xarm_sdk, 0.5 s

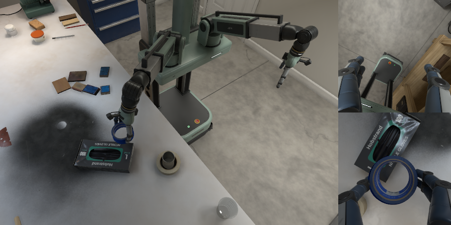R 378 -659 1028, -4 -31 -95, -99 12 0, 89, tips 0 -56 145, 12 50 147, -12 50 147. L 580 170 1073, 0 0 -100, 47 -88 0, 126, tips 0 75 145, 12 -74 147, -12 -74 147. Camera 873 -781 1848, -46 35 -82, 58 81 2
right.set_servo_cartesian([377.5, -659.3, 1027.6, -179.8, -18.2, -97.0])
right.set_gripper_position(600)
right.move_thumb(0.0, -56.2, 145.3)
right.move_index(11.5, 49.8, 146.5)
right.move_middle(-11.5, 49.9, 146.5)
left.set_servo_cartesian([580.0, 170.3, 1073.0, -179.9, 0.0, 27.9])
left.set_gripper_position(850)
left.move_thumb(0.0, 75.1, 145.4)
left.move_index(11.5, -74.1, 146.5)
left.move_middle(-11.5, -74.1, 146.5)

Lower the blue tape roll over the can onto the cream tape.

right.set_servo_cartesian([503.4, -587.3, 1029.6, -179.6, -17.8, -96.2])
right.set_gripper_position(499)
right.move_thumb(0.0, -40.3, 146.3)
right.move_index(11.5, 35.4, 146.5)
right.move_middle(-11.5, 36.9, 145.9)
left.set_servo_cartesian([580.1, 170.3, 1073.0, -179.9, 0.0, 27.9])
